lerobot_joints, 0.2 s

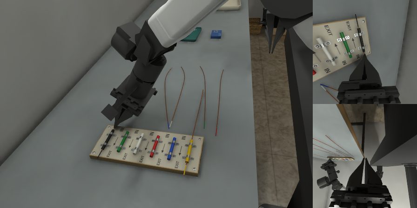R joints 6 -23 151 41 43 -74, 223 -184 880, 4 74 -67, -100 8 3, 4. L joints 24 43 89 21 103 -70, 562 160 825, 50 3 -86, 86 -3 50, 0. Camera 290 520 1214, 32 -72 -61, -94 -33 -10
{"right_j1.pos": 6.3, "right_j2.pos": -22.8, "right_j3.pos": 151.0, "right_j4.pos": 41.4, "right_j5.pos": 42.6, "right_j6.pos": -73.6, "right_grip.pos": 5, "left_j1.pos": 24.3, "left_j2.pos": 42.7, "left_j3.pos": 88.9, "left_j4.pos": 21.0, "left_j5.pos": 103.3, "left_j6.pos": -70.3, "left_grip.pos": 0}

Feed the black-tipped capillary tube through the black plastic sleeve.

{"right_j1.pos": 6.3, "right_j2.pos": -22.8, "right_j3.pos": 151.0, "right_j4.pos": 41.4, "right_j5.pos": 42.6, "right_j6.pos": -73.6, "right_grip.pos": 5, "left_j1.pos": 24.3, "left_j2.pos": 42.7, "left_j3.pos": 88.8, "left_j4.pos": 20.2, "left_j5.pos": 103.7, "left_j6.pos": -70.4, "left_grip.pos": 19}
